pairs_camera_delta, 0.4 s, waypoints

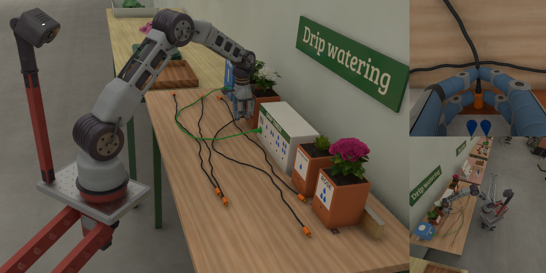R 156 -87 1712, 2 87 49, -27 -47 84, 0, tips 18 -6 147, 18 7 148, -18 13 146, -18 -12 146. Base. Camera 777, 4 -88 -47

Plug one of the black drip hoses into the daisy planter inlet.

position x=+0 y=-2 z=-1 rotation rx=+0.1 ry=+0.2 rz=-0.3 grip=+28 thumb thumb_x=+0 thumb_y=-18 thumb_z=+0 index index_x=+0 index_y=+16 index_z=-1 middle middle_x=+0 middle_y=+10 middle_z=+1 ring ring_x=+0 ring_y=-11 ring_z=+1 | base forward=+0 left=+0 turn_left=+0.0
